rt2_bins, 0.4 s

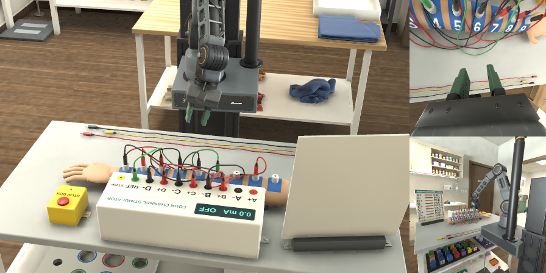R 481 18 188, 26 -23 -94, 14 -95 27, 36. Base. Camera 1871 183 1035, -83 -8 -54, -10 99 0

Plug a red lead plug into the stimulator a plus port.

0 87 82 125 105 167 160 134 128 128 128
